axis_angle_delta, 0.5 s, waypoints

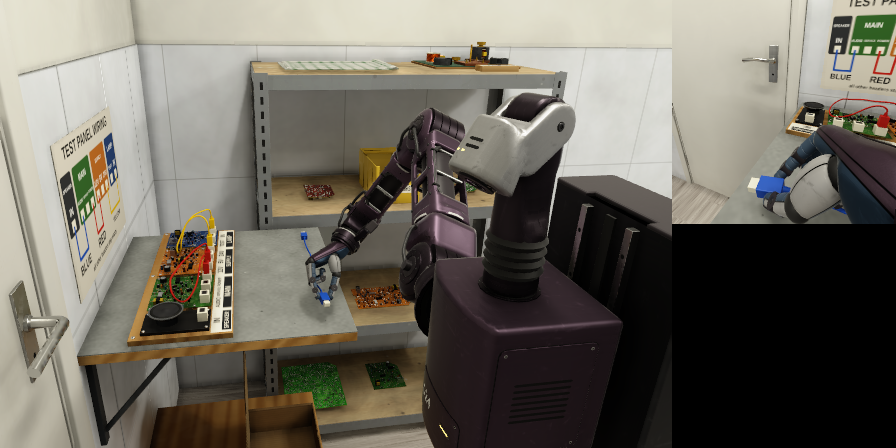R 204 -431 912, 9 63 -77, 99 2 13, 7, tips 13 24 105, 14 49 106, 6 38 52, -8 35 47, -18 34 43. Base. Camera 335 476 1434, -16 -91 -37, -99 16 2

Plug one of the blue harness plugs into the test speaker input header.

position: 6.0 0.2 4.0; rotation: -0.57 -0.57 0.59 34.1; gripper: 0.0; thumb: 0.1 0.8 -0.2; index: 0.1 -0.9 -0.3; middle: 0.0 -0.1 0.3; ring: 0.0 0.1 0.1; little: 0.0 0.1 0.0
base: 0.0 0.0 0.0
